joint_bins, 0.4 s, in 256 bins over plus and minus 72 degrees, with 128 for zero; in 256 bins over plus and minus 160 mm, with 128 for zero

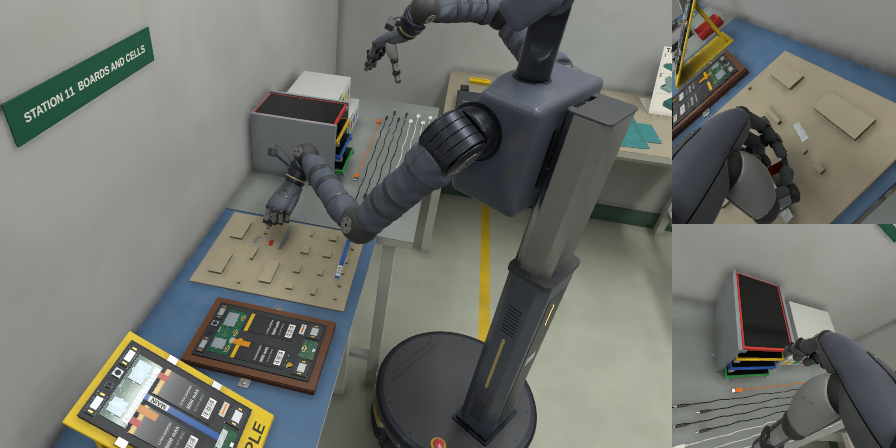R joints 109 27 -85 110 -106 93 -98, 505 -38 428, 0 0 -100, 100 0 0, 96, tips 15 -12 123, 21 106 124, 4 106 125, -13 107 122, -28 104 102. L joints 28 12 -19 76 -18 -112 117, 543 325 43, 13 6 -99, 33 -95 -1, 4, tips 18 -32 106, 19 -59 109, 7 -44 67, -10 -42 60, -21 -40 54. Torso joints 738. Base. Camera -428 1020 957, 57 -55 -61, -67 -74 5

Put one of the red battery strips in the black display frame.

128 128 128 128 128 128 128 255 128 128 128 128 128 128 128 128 128 128 128 128 128 128 128 110 144 140 150 136 125 125 0 128 128 128 128 128 128 128 128 128 128 128 128 128 128 128 128 128 128 128
